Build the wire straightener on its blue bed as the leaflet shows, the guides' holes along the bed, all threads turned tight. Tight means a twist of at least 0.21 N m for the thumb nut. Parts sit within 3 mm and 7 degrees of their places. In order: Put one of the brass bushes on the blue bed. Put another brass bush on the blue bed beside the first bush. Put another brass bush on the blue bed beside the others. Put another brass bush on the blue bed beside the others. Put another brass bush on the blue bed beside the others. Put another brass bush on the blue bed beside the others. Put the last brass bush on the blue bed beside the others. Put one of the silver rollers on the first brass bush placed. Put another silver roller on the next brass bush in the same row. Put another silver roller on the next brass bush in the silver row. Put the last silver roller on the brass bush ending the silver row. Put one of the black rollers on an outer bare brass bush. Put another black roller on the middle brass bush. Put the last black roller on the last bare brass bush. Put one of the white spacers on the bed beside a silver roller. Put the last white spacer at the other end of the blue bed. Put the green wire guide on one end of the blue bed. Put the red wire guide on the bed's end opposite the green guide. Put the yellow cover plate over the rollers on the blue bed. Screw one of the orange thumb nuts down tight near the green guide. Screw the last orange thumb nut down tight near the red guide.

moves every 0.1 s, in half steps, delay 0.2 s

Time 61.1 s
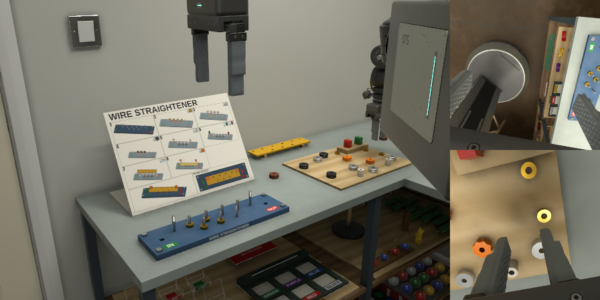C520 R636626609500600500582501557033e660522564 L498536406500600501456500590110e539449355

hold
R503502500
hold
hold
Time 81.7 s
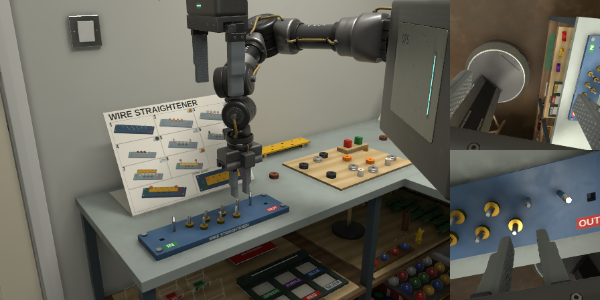C520 R510623501500600500582500557026e528528553 L498536405500600501456500590110e539449354

R583500588
R582500585e597496577
R584500587
R582500585
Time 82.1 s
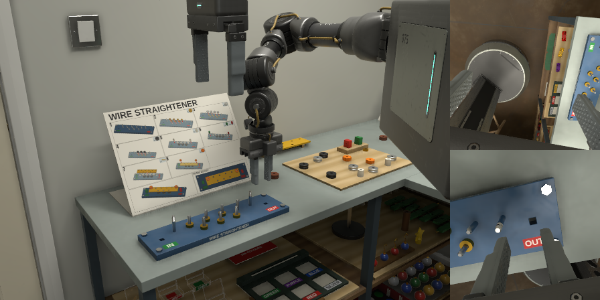C520 R526623519500600499582500557034e547528570 L498536406500600500456500590110e539449354

R583500588
R581500587
R582500585
R582500585
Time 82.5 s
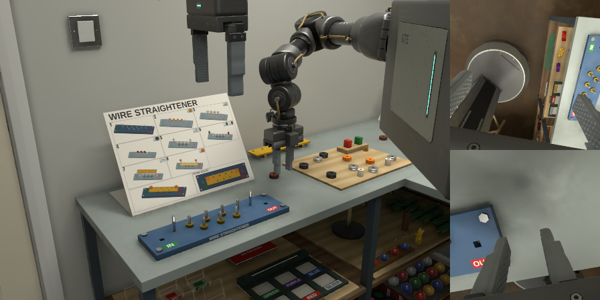C520 R543623536500600499582500557034e574529582 L498536406500600501456500590110e539449354

R581500587
R581500587
R582500585
R582500585e632490483
